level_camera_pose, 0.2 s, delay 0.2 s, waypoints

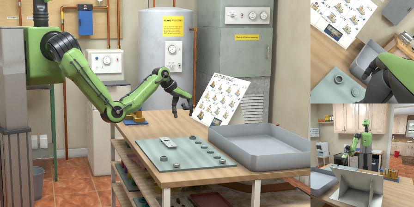R 132 437 2081, 6 100 -1, 95 -5 31, 37, tips 15 11 125, 15 82 125, 6 44 74, -10 40 66. Base. Camera 1401, 0 18 98, 100 0 0
R533609770506600499595495531037t500500500i500500500m500500500r500500500 B500500500

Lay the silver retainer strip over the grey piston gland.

R528615768506600498595495531037
